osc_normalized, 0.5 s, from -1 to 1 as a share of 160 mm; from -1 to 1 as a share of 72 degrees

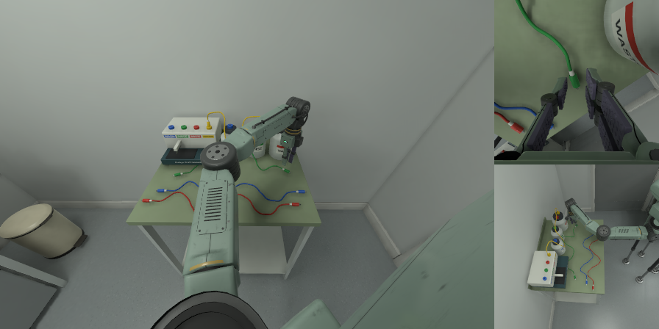R 647 -494 68, -1 1 -100, 30 -95 -1, 26. Base. Head -30 41. Camera 229 -42 556, 65 -38 -66, -50 -87 0

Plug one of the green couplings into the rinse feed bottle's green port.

[-0.008, 0.001, -0.039, -0.001, -0.014, 0.021, 0.57, 0.000, 0.000, 0.000, 0.000, 0.000]
